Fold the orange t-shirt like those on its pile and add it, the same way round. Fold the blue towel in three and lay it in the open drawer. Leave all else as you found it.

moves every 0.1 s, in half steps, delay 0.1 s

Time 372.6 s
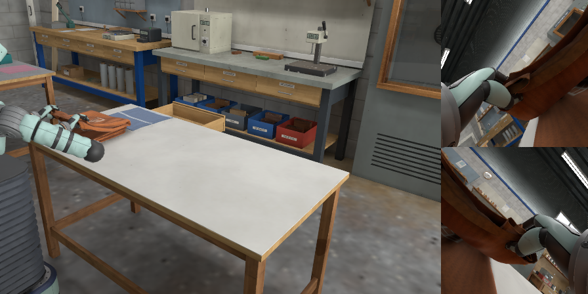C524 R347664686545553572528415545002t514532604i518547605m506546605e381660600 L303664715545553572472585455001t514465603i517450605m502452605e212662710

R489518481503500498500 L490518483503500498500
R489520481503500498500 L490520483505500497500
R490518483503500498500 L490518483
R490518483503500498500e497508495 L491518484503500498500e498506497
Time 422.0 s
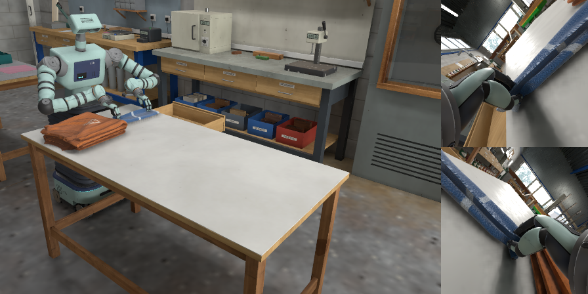C524 R361688773528593477573464442001t514537601i514551604m504550603e271665754 L396688817528593477427536559003t515465601i518450605m503449604e392663911

R500500497492500491500t504526485i503478490m501491496 L502500499492500491500t502474485i498522489m501511495
R502500499495500494500i502477489m501490496 L502500499495500494500m500511495
Lt502474485i498523489m500511495
Rt503525485i501478490
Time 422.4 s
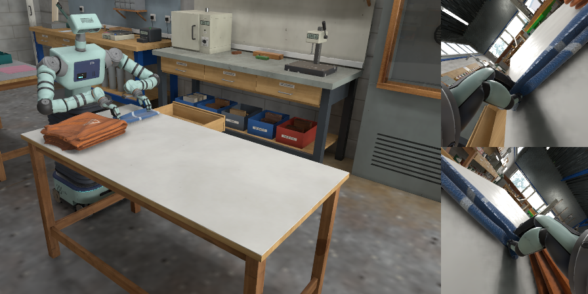C524 R362688773534590473570457444000t515537601i516551604m504550604e270665754 L397688817534590473430543557001t515463601i518449605m504450604e392663912

Rt502524486 Lt502475486
Rt503527484i500477489 Lt503474484i499525488m500512495
Ri501476489m500490495
Rm500489495 Lt503473483m500512494
Rt502528483i499476488 Li499525487
Ri500475488 Lm501512494
Rm501489495 Li499526487
R500498500 L501498502
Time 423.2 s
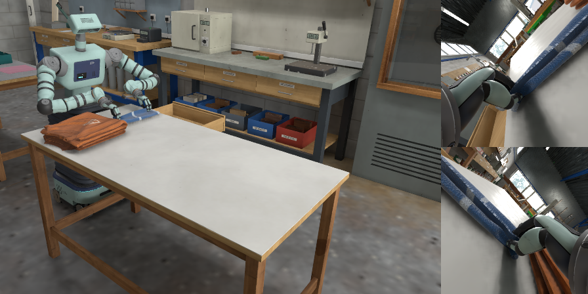C524 R362688773534590473570457444000t515537602i517550605m503548604e270665754 L397688817534590473430544557001t515463602i517449605m503451605e392663912

R500494500t503529482 L501496502
R502488499 L502490499t503472483
R503482497501500502500 L503482497501500502500
R502476499m500489494 L502476499
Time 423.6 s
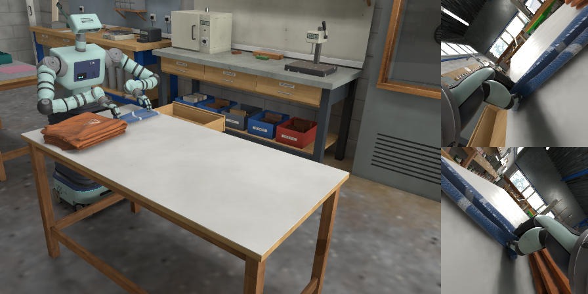C524 R362687772534590473570457444000t515537602i517550605m504548605e270665754 L397687817534590473430543557000t515463602i517450605m505451605e392663912

R502472499501500502500i500475487 L502474499501500502500m499512494
R502472499 L502474499
R502476499501500502500 L502474499501498502500
R502480499e511488494 L502478499m502512494
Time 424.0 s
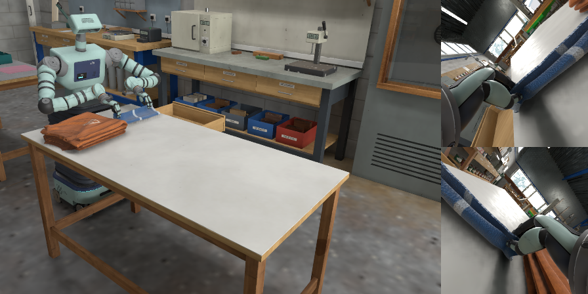C524 R363682772533591474571458443000t515537602i517550605m504548605e271664753 L398682816533591474430542557000t515463602i517450605m502452605e393661911

R502484499e508488494 L502484499
R500490500 L500490500
hold
hold
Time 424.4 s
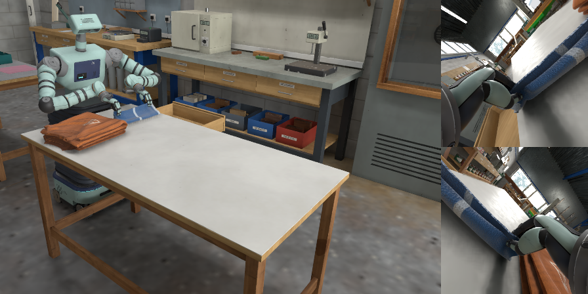C524 R363679771532591475571459443000t515537602i517550605m504548605e273662752 L399679816532591474429541557000t515464602i517450605m505452605e394660910

hold
R500492500 L500494500501500502500
R500488500501500502500 L500490500
R499484498 L500482500501500502500e506486495
R499478498503500503500 L500476500501500502500i499526487e509482492
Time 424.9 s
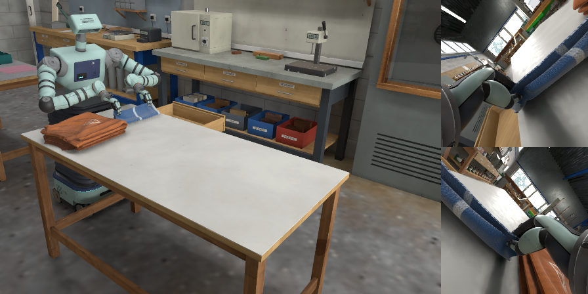C524 R364678771532591475571459443000t515537602i517550605m504548605e273661752 L399679815532591475429540557000t515464602i517450605m505452605e394660909

R502470499 L502472499503500503500
R503466497503500503500 L503468497504500505500
R503464497504500505500 L503464497504500505500t503471482
R503464497504500505500 L503462497503500503500
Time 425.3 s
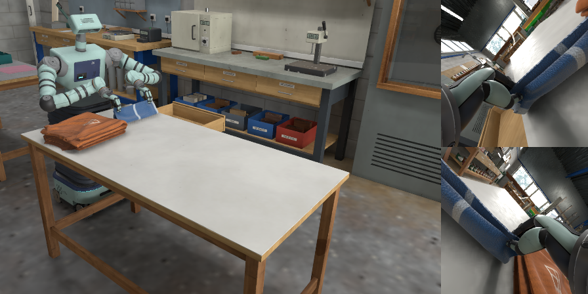C524 R364673771530593477572462442000t515537602i517550605m504548605e275659751 L400673815529593477428537558000t515464602i518450606m505452605e396656907

R503460497503502503500 L503460497503500503500
R503460497504502505500 L503462497504500505500
R503464497504500505500 L503464497504500505500
R500466497503500503500e512476493 L502466499503500503500
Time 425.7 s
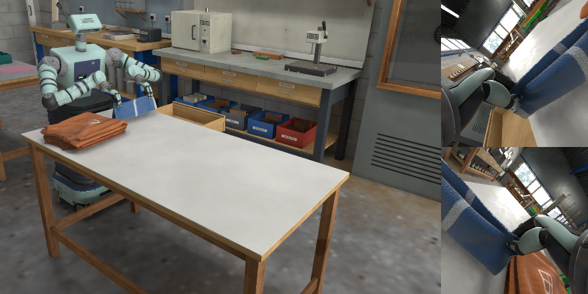C524 R365665770526594479573467441000t515536602i517550605m504548604e279656751 L401665814526594479427533559000t515464602i518450606m505452605e398652905

R502468499503500503500 L502468499503500503500
R500474500 L502472499
R500482500501500502500 L500480500501500502500
R500486500 L498488501
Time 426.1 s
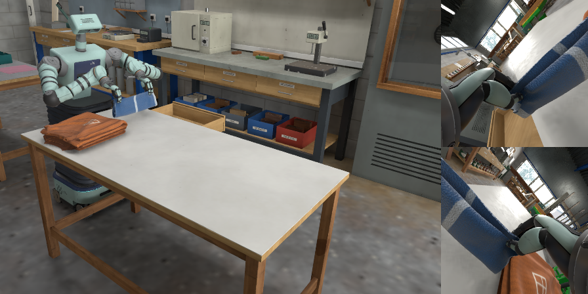C524 R366659769524595481574469440000t515536602i517550605m504548604e282652750 L401659814524595481426531560000t515464602i518450606m505452605e399649902

L498492501
hold
hold
hold
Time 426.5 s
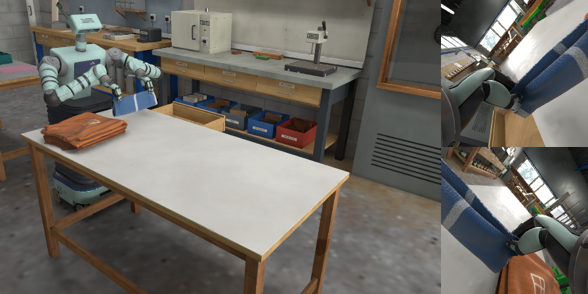C524 R366658769524595481574470440000t515536602i517550605m504548604e282651750 L401658814523595481426530560000t515464602i518450606m505452605e399648902

hold
hold
hold
hold
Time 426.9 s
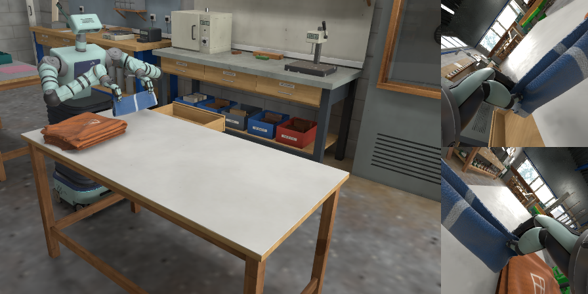C524 R366658769524595481574470440000t515536602i517550605m504548604e282651750 L401658814523595481426530560000t515464602i518450606m505452605e399648902

hold
hold
hold
hold
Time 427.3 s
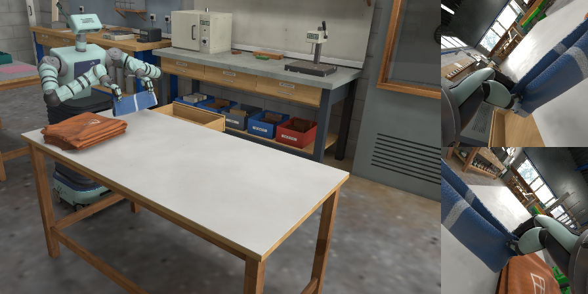C524 R366658769524595481574470440000t515536602i517550605m504548604e282651750 L401658814523595481426530560000t515464602i518450606m505452605e399648902

hold
B499503498
B497509494
L500496503 B495515491
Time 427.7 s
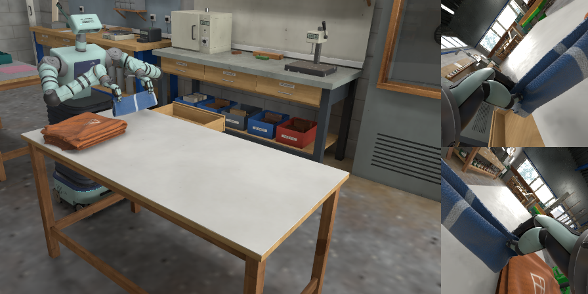C524 R366658769524595482574470440000t515536602i517550605m504548604e282651750 L401658813523595481426530560000t515464602i518450606m505452605e400648902

B494520488
B493526484
L500498503501500502500 B491532480
L500498503 B489537477
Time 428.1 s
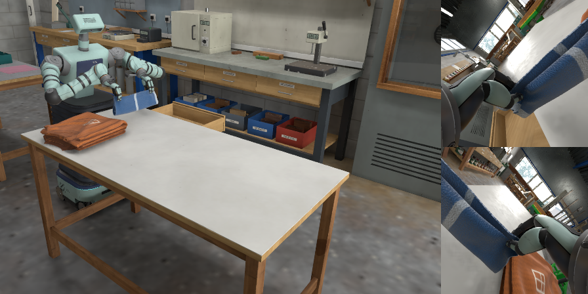C524 R365658774523595481572470437000t515536602i517550605m504548604e281651758 L402658817523595480428530563000t516464602i518450606m505452605e404648906

Lm499512494 B488541474
Ri499475487 B486546471
B485550468
B485554466
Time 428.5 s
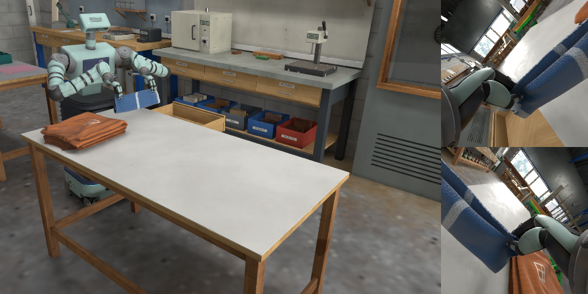C524 R364658784521595479567470432000t515536602i517550605m504548604e279651775 L405658824521596479433529568000t516464602i518450606m504453605e413648912

R500496503 B484558464
Rt502530481 Lt502470482 B483561462
B482564460
B481566459
